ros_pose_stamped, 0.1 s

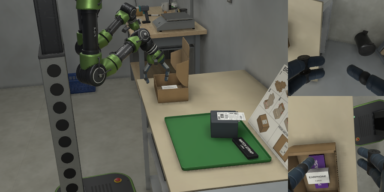R 378 -62 958, 0 1 -100, -99 16 0, 79, tips 0 -49 146, 12 47 147, -12 47 147. L 418 421 1044, 39 0 -92, -1 100 0, 35, tips 0 26 129, 12 -26 130, -12 -25 131. Base. Camera -58 -1780 1589, 19 91 -38, 97 -23 -5
right_pose: {position: {x: 0.3781, y: -0.0621, z: 0.9582}, orientation: {x: -0.648, y: 0.761, z: 0.003, w: 0.005}}
right_gripper: {position: 0.0786}
right_thumb: {thumb_x: 0.0000, thumb_y: -0.0487, thumb_z: 0.1457}
right_index: {index_x: 0.0115, index_y: 0.0470, index_z: 0.1467}
right_middle: {middle_x: -0.0115, middle_y: 0.0470, middle_z: 0.1467}
left_pose: {position: {x: 0.4176, y: 0.4212, z: 1.0444}, orientation: {x: -0.003, y: 0.980, z: 0.001, w: 0.199}}
left_gripper: {position: 0.0347}
left_thumb: {thumb_x: 0.0000, thumb_y: 0.0261, thumb_z: 0.1290}
left_index: {index_x: 0.0115, index_y: -0.0261, index_z: 0.1304}
left_middle: {middle_x: -0.0115, middle_y: -0.0253, middle_z: 0.1307}
base: {forward: 0.0000, left: 0.0000, turn_left: 0.000}

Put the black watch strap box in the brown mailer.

right_pose: {position: {x: 0.3680, y: -0.1254, z: 0.9617}, orientation: {x: -0.589, y: 0.807, z: 0.029, w: 0.021}}
right_gripper: {position: 0.0794}
right_thumb: {thumb_x: 0.0000, thumb_y: -0.0491, thumb_z: 0.1460}
right_index: {index_x: 0.0115, index_y: 0.0483, index_z: 0.1467}
right_middle: {middle_x: -0.0115, middle_y: 0.0483, middle_z: 0.1467}
left_pose: {position: {x: 0.4177, y: 0.4215, z: 1.0443}, orientation: {x: -0.003, y: 0.980, z: 0.001, w: 0.199}}
left_gripper: {position: 0.0352}
left_thumb: {thumb_x: 0.0000, thumb_y: 0.0257, thumb_z: 0.1290}
left_index: {index_x: 0.0115, index_y: -0.0265, index_z: 0.1306}
left_middle: {middle_x: -0.0115, middle_y: -0.0255, middle_z: 0.1308}
base: {forward: 0.0000, left: -0.0001, turn_left: 0.000}
